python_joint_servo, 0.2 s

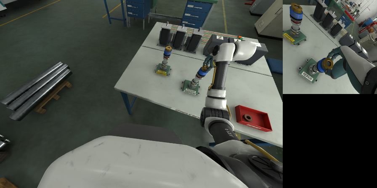R joints 35 22 94 18 -92 6, 570 -371 242, 0 1 -100, 99 -11 0, 34, tips 15 22 124, 25 71 125, 5 71 125, -10 43 56, -22 41 51. Torso joints 457. Base. Camera 58 1 693, 50 6 -86, 11 -99 0
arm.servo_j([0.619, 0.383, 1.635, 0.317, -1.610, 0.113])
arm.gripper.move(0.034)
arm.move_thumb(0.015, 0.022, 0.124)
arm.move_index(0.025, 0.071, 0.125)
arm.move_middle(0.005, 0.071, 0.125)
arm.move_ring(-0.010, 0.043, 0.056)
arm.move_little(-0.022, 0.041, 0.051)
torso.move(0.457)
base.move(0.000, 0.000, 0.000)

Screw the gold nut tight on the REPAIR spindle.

arm.servo_j([0.621, 0.378, 1.633, 0.306, -1.611, 0.119])
arm.gripper.move(0.019)
arm.move_thumb(0.025, 0.063, 0.107)
arm.move_index(0.021, 0.049, 0.118)
arm.move_middle(0.006, 0.050, 0.117)
arm.move_little(-0.021, 0.041, 0.052)
